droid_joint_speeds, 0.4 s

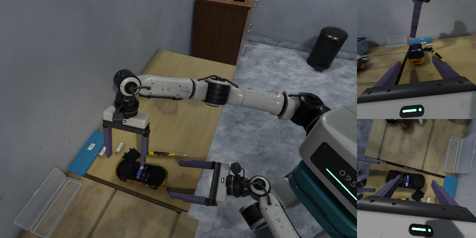R joints 97 35 -60 37 -100 100 -49, 650 -368 126, 24 24 -94, 77 -63 3, 106. L joints 76 -4 -93 94 2 -60 -97, 513 -259 57, 75 -61 -25, -63 -77 0, 108. Torso joints 137. Camera 668 66 778, -28 -59 -75, -91 42 1

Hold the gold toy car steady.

[-0.14, 0.06, 0.01, 0.12, 0.02, -0.10, 0.02, 0.17, -0.04, -0.24, -0.02, -0.59, -0.02, 0.33, 0.00, 0.18, 0.000]
